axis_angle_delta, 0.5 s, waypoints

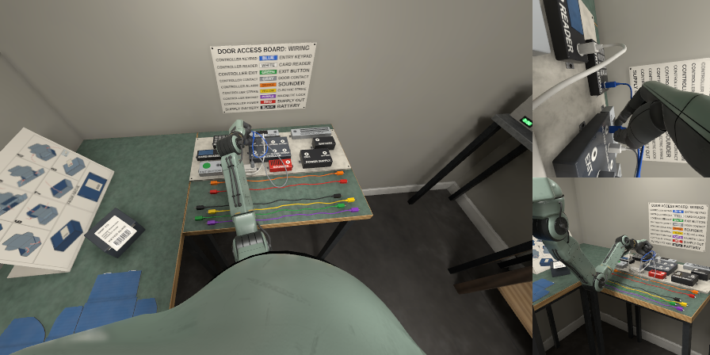R 772 252 930, 59 -43 -68, 71 67 19, 2, tips 14 38 149, 23 63 151, 8 55 75, -13 52 67. Base. Head 14 53. Camera 101 18 1568, 59 14 -80, 23 -97 0

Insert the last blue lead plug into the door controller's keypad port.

position: -0.1 -0.6 -1.4; rotation: -0.47 0.88 -0.10 0.4; gripper: 0.0; thumb: 0.8 3.2 -1.1; index: 0.5 -3.0 -1.4; middle: 0.0 -0.1 0.1; ring: 0.0 0.0 0.0
head: -0.1 0.0
